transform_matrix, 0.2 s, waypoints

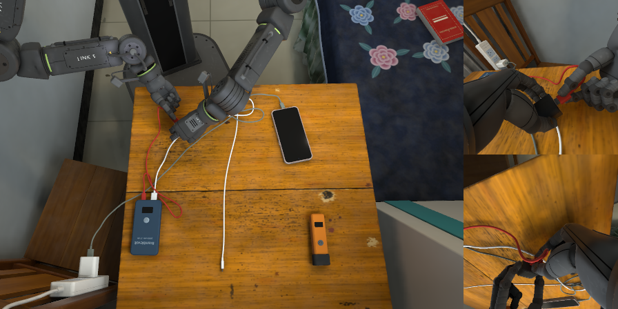R 383 -100 696, 97 16 -20, -22 15 -96, 0, tips 10 31 104, 13 49 106, 5 37 58, -8 35 52, -18 34 47. L 425 -89 694, -31 -16 -94, -28 96 -7, 31, tips 14 -13 105, 20 -57 106, 6 -56 105, -9 -36 47, -18 -35 43. Base. Camera 826 -118 1551, -31 13 -94, 40 91 0
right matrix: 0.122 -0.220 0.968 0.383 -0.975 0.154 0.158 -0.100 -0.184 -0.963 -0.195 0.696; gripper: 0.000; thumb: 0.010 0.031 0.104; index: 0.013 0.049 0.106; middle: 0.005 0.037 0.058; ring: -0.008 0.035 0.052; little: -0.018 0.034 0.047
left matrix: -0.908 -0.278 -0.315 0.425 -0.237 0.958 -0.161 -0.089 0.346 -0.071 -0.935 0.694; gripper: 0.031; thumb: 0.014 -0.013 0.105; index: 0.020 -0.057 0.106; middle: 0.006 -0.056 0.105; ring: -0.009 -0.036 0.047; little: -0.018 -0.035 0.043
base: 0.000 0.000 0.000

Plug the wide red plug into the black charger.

right matrix: 0.122 -0.219 0.968 0.383 -0.975 0.154 0.158 -0.100 -0.184 -0.963 -0.195 0.696; gripper: 0.004; thumb: 0.010 0.028 0.104; index: 0.012 0.052 0.106; middle: 0.005 0.037 0.059
left matrix: -0.908 -0.278 -0.315 0.424 -0.238 0.958 -0.161 -0.089 0.346 -0.071 -0.935 0.694; gripper: 0.016; thumb: 0.015 -0.038 0.099; index: 0.019 -0.046 0.102; middle: 0.004 -0.044 0.100; little: -0.017 -0.034 0.043
